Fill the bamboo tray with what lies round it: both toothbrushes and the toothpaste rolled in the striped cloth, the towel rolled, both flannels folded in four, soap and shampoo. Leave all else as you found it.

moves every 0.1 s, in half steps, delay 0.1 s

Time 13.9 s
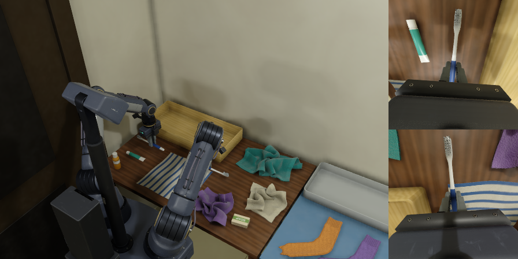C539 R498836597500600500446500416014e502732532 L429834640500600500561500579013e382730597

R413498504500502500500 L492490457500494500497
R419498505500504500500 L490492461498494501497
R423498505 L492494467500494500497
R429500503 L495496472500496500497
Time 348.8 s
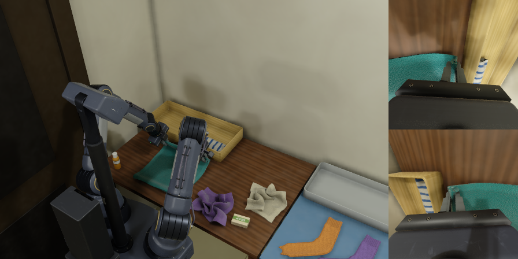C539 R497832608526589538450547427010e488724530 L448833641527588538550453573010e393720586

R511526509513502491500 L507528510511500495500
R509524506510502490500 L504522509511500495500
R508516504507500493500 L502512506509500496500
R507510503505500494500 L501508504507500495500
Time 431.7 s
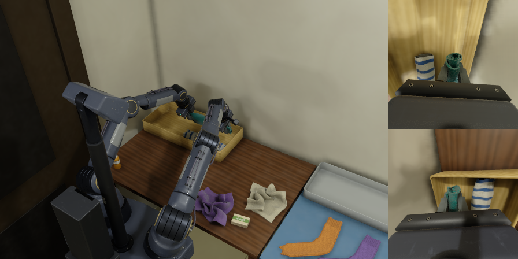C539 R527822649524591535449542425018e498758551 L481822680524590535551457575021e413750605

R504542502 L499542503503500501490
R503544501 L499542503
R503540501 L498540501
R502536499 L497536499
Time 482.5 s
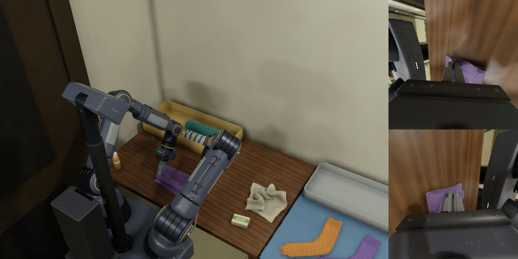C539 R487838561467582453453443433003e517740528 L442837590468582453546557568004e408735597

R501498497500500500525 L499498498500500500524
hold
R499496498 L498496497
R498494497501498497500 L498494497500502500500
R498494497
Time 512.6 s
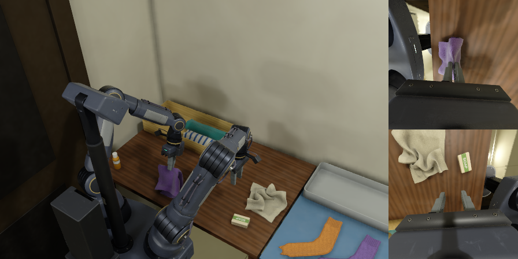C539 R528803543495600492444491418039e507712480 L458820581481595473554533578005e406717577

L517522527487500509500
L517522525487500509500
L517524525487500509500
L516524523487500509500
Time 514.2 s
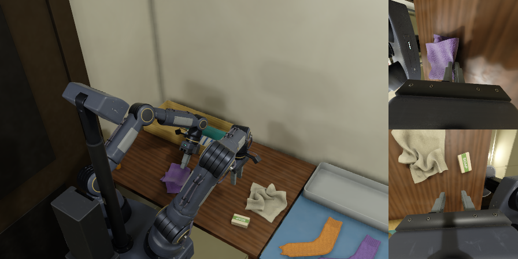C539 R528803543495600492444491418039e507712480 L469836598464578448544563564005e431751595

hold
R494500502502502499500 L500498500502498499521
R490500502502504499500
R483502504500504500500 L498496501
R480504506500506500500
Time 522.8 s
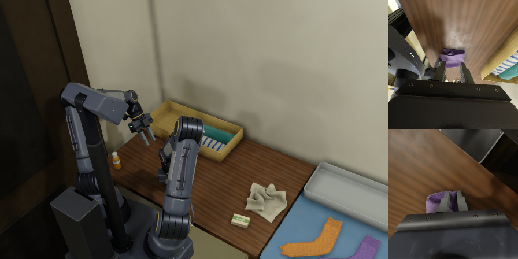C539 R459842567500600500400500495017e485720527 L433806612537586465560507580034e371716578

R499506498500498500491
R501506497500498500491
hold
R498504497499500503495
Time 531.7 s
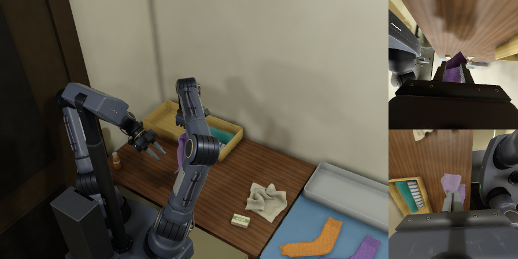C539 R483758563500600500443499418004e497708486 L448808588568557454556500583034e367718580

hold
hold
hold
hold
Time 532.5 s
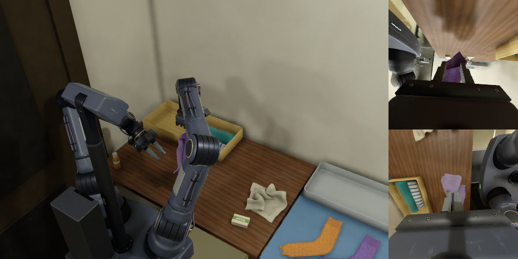C539 R483758563500600500443499418004e497708486 L448808588568557454556500583034e367718580

hold
hold
hold
hold
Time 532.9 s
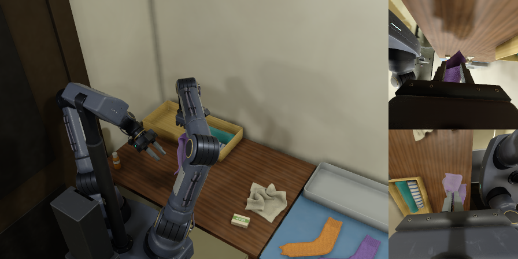C539 R483758563500600500443499418004e497708486 L448808588568557454556500583034e367718580

R498498497500502500500
R498498497500504500500
R499498496500508500500 L502500499
R501498497500510500500
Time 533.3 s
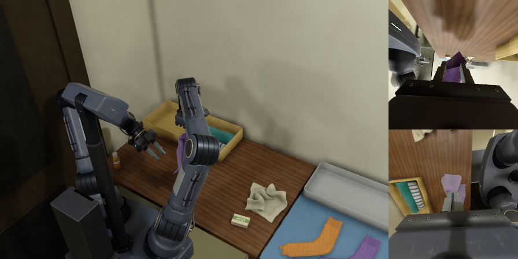C539 R483758563500600499441499419004e497708486 L448808588568557454556500583034e367718580

R499498496500514500500 L503500498499500498500
R498498497502518499500
R498498497502524499500 L503498498499500498500
R499498496500526500500 L503498498501500497500
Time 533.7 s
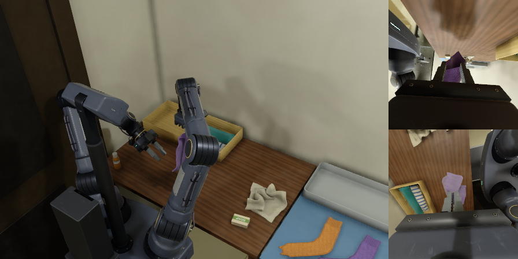C539 R483757562500600500432500426004e496708486 L448808589568557453556500583034e367718581

R498498494500530500500 L505500497
R498496494500532500500 L505500497499500498500
R497496495500534500500 L505498497498500497500
R497498495500534500500 L505498497498500497500
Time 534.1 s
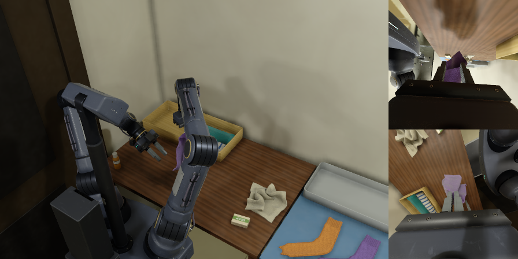C539 R482757562500600500418500443004e496708485 L449808588569555453556500583034e367719581

R497498495500536500500 L505500497
R498496494500538500500 L505500497499500498500
R498496494500538500500 L506500498498500497500
R497498492500538500500 L506500498
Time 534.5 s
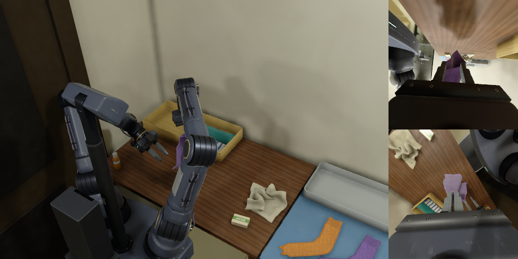C539 R482757561500600500406500466004e495707485 L451808588570553452556500583034e367720583

R495498493502540499500 L506498498498500497500
R497496495502540499500 L505498497
R498496494500538500500 L505500497498500497500
R498496494500538500500 L505500497
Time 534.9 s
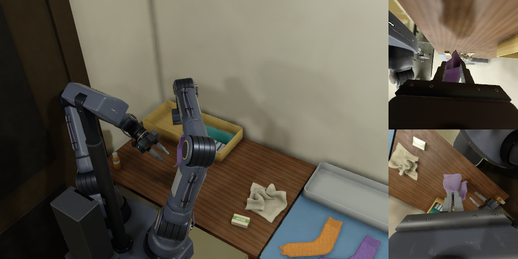C539 R481756560500600500400500494004e494707484 L452808588571551452556500583034e368721584

R497498495500536500500 L505500497
R497498495500536500500 L505498497501500497500
R498498494500536500500 L505498497498500497500
R498496494500532500500 L505500497498500497500
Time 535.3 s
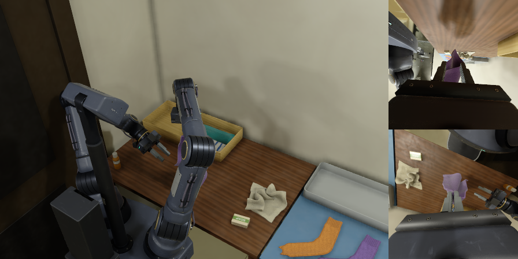C539 R481756560500600500402500519004e493707483 L453808588572550451557500582034e368721585

R498496494500530500500 L505500497
R499498496500528500500 L503500498499500498500
R499498496502524499500 L503498498
R498498497502522499500 L502498499499500498500
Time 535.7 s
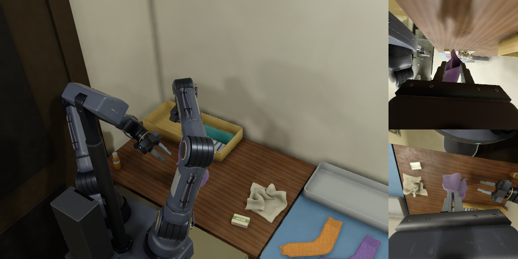C539 R481756559500600499408500540004e493706483 L454809588572548450557500582034e368722587

R498498497501518502500 L502498499
R498498497501514502500 L502500499
R499498496500510500500
R499498496500506500500
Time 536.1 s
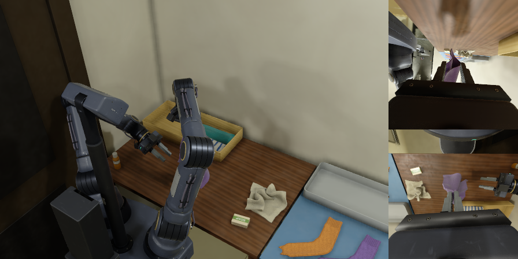C539 R480756559500600500413500550004e492706482 L454809588573547450557500582034e368723587

R499498496500504500500 L501498497
hold
hold
R499500498
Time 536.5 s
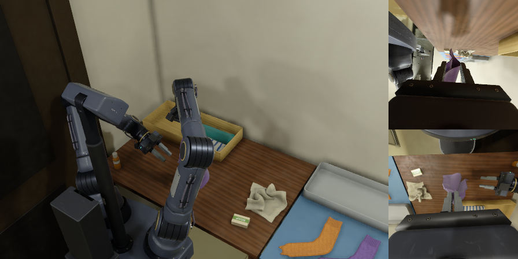C539 R480755559500600500415500552004e492706482 L455809588573547450557500582034e368723587

hold
hold
L499500498
R499500498
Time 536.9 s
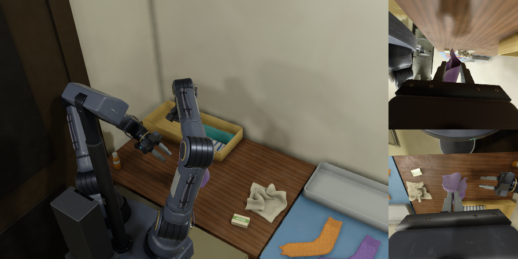C539 R480756559500600500415500552004e492706482 L455809588573547450557500582034e368723587

L499500498
hold
hold
hold
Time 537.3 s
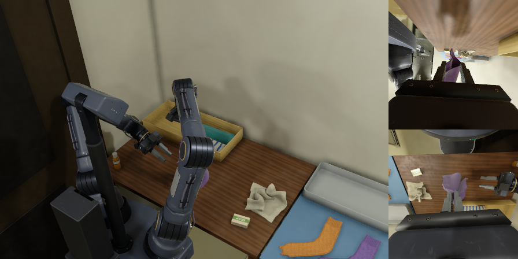C539 R480756559500600500415500552004e492706482 L454809588573547450557500582034e368723587

hold
hold
hold
hold
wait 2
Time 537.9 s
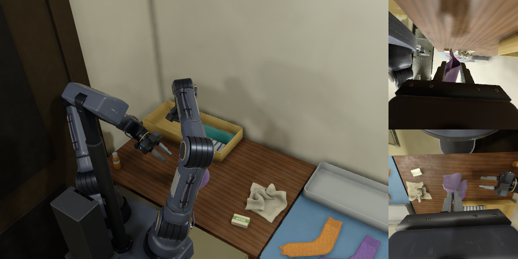C539 R480756559500600500415500552004e492706482 L454809588573547450557500582034e368723587

hold
hold
hold
hold
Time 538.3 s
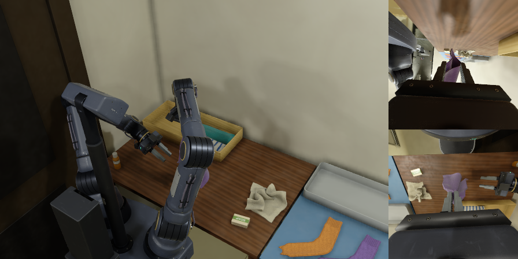C539 R480756559500600500415500552004e492706482 L454809588573547450557500582034e368723587

hold
hold
hold
L501492494
L504486488
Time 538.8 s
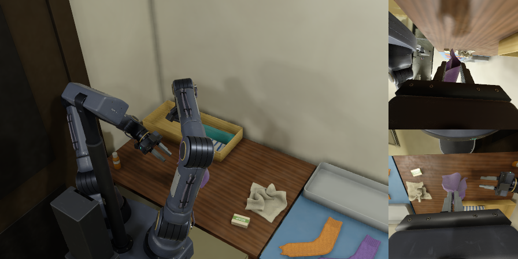C539 R480756559500600500415500552004e492706482 L454809588573547450557500582034e368723587

L507476478
L509468472
L513462466
L515458463501500497500
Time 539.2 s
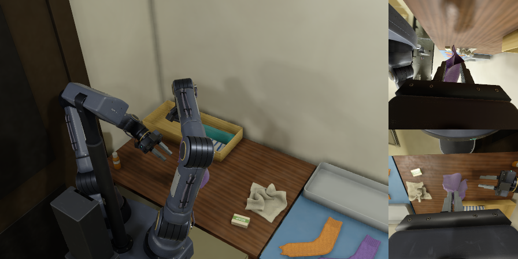C539 R480756559500600500415500552004e492706482 L456804584573547450557500582034e368720584

L517460464
L518462466
L518472470
L518482473
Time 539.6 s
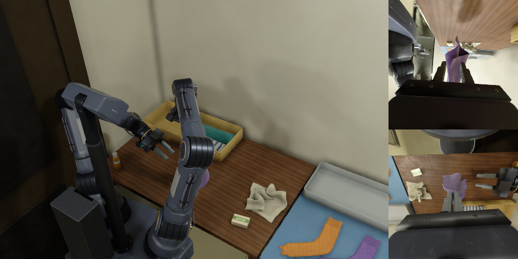C539 R480756559500600500415500552004e492706482 L460796577573547450556499583034e367716577

L520492476
L521500481
L522506482
L522510482
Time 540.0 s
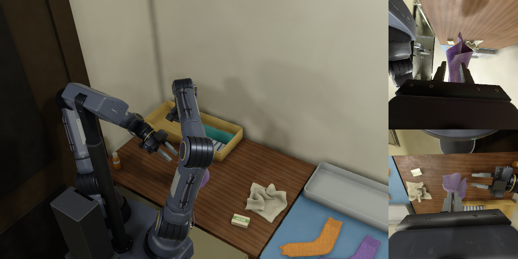C539 R480756559500600500415500552004e492706482 L464795572573547450557499582034e368715576

L521512481
L521512481
L519512485
L515512487
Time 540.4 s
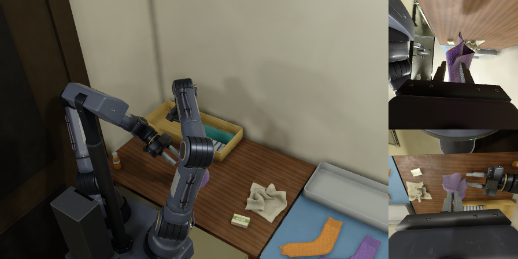C539 R480756559500600500415500552004e492706482 L469797569573547450557499582034e371717580

L510508490
L506504491
L504502495
hold
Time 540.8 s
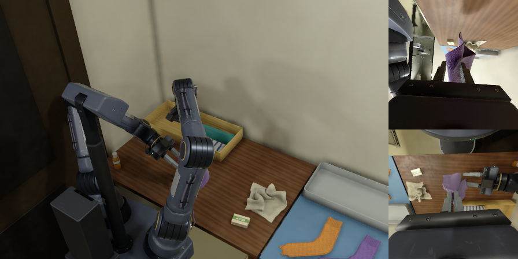C539 R480756559500600500415500552004e492706482 L471799567573546450557499582034e373718582

hold
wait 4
L499502498
L499504498
L501508497498502501500
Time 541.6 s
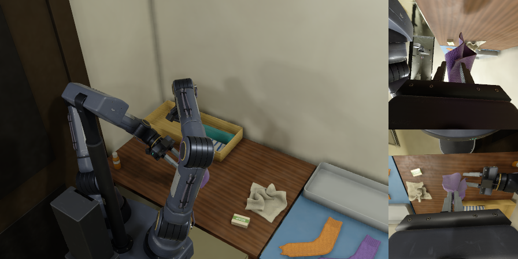C539 R480756559500600500415500552004e492706482 L471799567573547450557499582034e373718582

L501508497
L501508497
L501506497501500502500
hold
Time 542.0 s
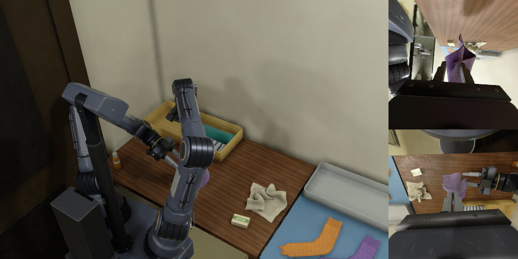C539 R480756559500600500415500552004e492706482 L471801567572547449557500582034e374719584

hold
hold
L499498498500500500466
hold
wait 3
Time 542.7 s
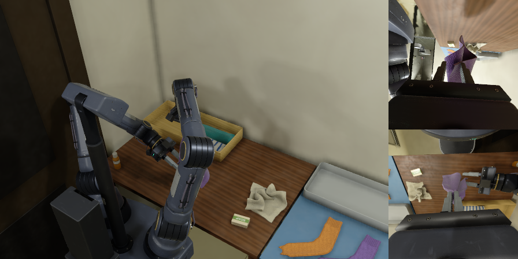C539 R480756559500600500415500552004e492706482 L471802567572547449557501582034e374719584

hold
hold
hold
hold
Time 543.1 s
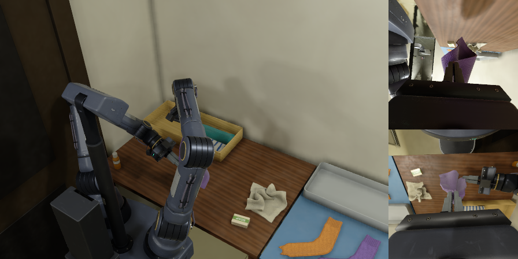C539 R480756559500600500415500552004e492706482 L471802567572547449557501582003e374719584

hold
hold
hold
hold
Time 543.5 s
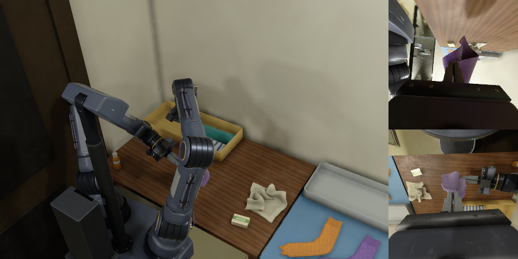C539 R480756559500600500415500552004e492706482 L471802567572547449557501582003e374719584

hold
hold
hold
hold
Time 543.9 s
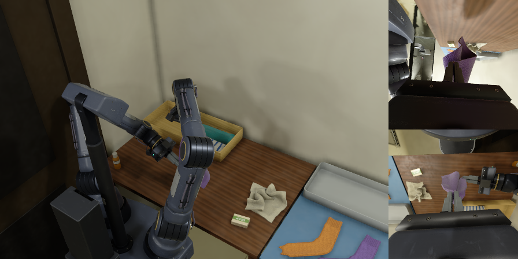C539 R480756559500600500415500552004e492706482 L471802567572547449557501582003e374719584

hold
hold
hold
hold
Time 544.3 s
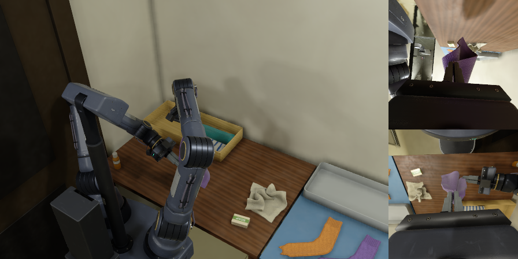C539 R480756559500600500415500552004e492706482 L471802567572547449557501582003e374719584

hold
hold
hold
R498500497500498500500 L497498499
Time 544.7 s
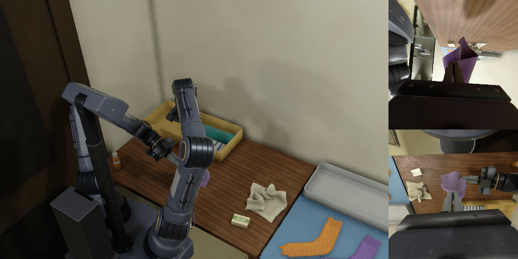C539 R480756559500600500415500552004e492706482 L471802567572547449557501582003e374719584

R499500496500496500500 L491498501501498502500
R499504496500492500500 L486496505503498505500
R498506494500486500500 L480494506506500505500
R500508493500482500500 L477492509507500507500
